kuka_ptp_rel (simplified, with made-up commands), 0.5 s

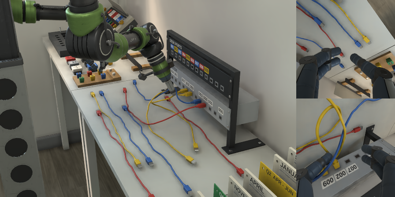R joints -44 1 81 -27 -80 -27, 450 66 912, 45 39 -81, 0 90 43, 58, tips 0 -35 145, 12 39 147, -12 40 147. L joints -5 -37 119 -31 -96 -40, 236 273 951, 28 4 -96, -61 78 -15, 18, tips 0 18 146, 12 -17 146, -12 -17 147. Torso joints 840. Base. Camera -115 -1194 1527, 32 84 -43, 93 -37 -3

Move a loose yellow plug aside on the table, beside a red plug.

R: PTP_REL {A1 -0.08, A2 -0.02, A3 0.06, A4 -0.03, A5 -0.06, A6 0.07}
R: GRIP(62.3)
R: SET_thumb({thumb_x 0.0, thumb_y -4.2, thumb_z 0.0})
L: PTP_REL {A1 0.13, A2 -0.08, A3 0.04, A4 -0.01, A5 0.12, A6 -0.07}
L: GRIP(17.9)
